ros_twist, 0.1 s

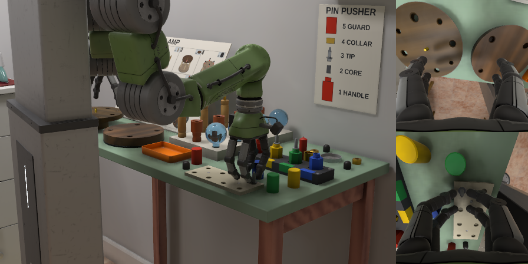R 297 -123 27, 0 0 -100, -96 -30 0, 17, tips 18 -17 147, 18 16 147, -18 16 147, -18 -16 146. L 196 494 109, 0 0 -100, 34 -94 0, 126, tips 18 74 147, 18 -74 147, -18 -74 147, -18 74 147. Base. Camera -422 -1125 448, 49 84 -25, 86 -50 0

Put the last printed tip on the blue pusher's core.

right_twist: {linear: {x: 0.000, y: 0.000, z: 0.000}, angular: {x: 0.00, y: 0.00, z: 0.00}}
right_gripper: {position: 0.012}
right_thumb: {thumb_x: 0.000, thumb_y: 0.032, thumb_z: 0.007}
right_index: {index_x: 0.000, index_y: -0.047, index_z: -0.001}
right_middle: {middle_x: 0.000, middle_y: -0.025, middle_z: -0.001}
right_ring: {ring_x: 0.000, ring_y: 0.023, ring_z: 0.011}
left_twist: {linear: {x: 0.000, y: 0.000, z: 0.000}, angular: {x: 0.00, y: 0.00, z: 0.00}}
left_gripper: {position: 0.126}
left_thumb: {thumb_x: 0.000, thumb_y: 0.000, thumb_z: 0.000}
left_index: {index_x: 0.000, index_y: 0.000, index_z: 0.000}
left_middle: {middle_x: 0.000, middle_y: 0.000, middle_z: 0.000}
left_ring: {ring_x: 0.000, ring_y: 0.000, ring_z: 0.000}
cmd_vel: {linear: {x: 0.000, y: 0.000}, angular: {z: 0.00}}
